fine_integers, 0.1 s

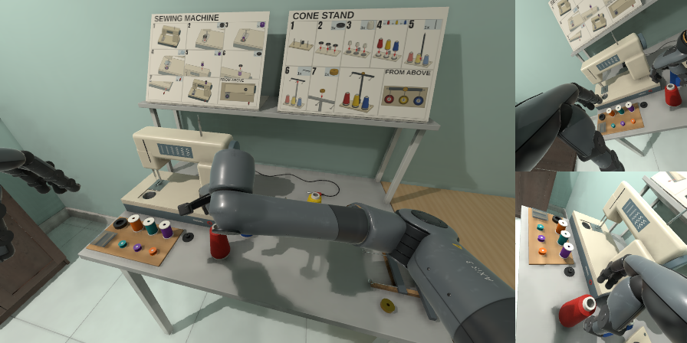R 502 83 142, 0 -1 -100, 88 47 -1, 62, tips 17 7 123, 27 86 125, 6 86 124, -13 40 67. L 359 299 319, 6 -4 -100, -100 -7 -5, 96, tips 17 13 122, 29 -106 123, 6 -107 125, -18 -107 121. Base. Head -3 34. Camera 139 -5 528, 83 -4 -56, -5 -100 0
50213,8345,14192,16081,26915,-152,6197,1709,731,12346,2712,8582,12466,560,8575,12435,-1309,4003,6663,35933,29912,31871,-22945,21335,-1098,9600,1684,1266,12195,2906,-10599,12348,560,-10692,12459,-1799,-10702,12099,0,0,0,-539,5931

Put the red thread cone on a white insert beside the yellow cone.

50129,8465,13377,16079,26928,-134,6219,1717,708,12344,2719,8600,12466,560,8530,12431,-1327,3977,6629,35935,29926,31859,-22948,21337,-1101,9600,1684,1265,12195,2906,-10599,12348,560,-10691,12459,-1799,-10702,12099,4,-1,-3,-542,5931
